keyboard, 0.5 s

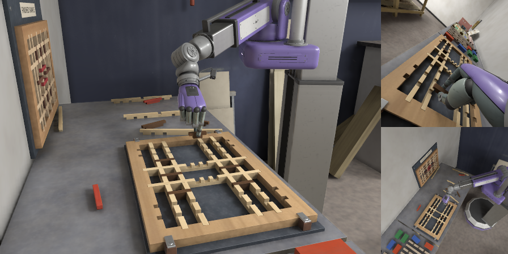R 20 338 894, -1 100 -1, 20 -1 -98, 0, tips 15 39 121, 16 61 122, 7 32 71, -8 28 65, -17 31 56. Base. Camera 1202, 0 34 94, 100 0 0

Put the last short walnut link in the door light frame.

> d47 f11 s59 q2
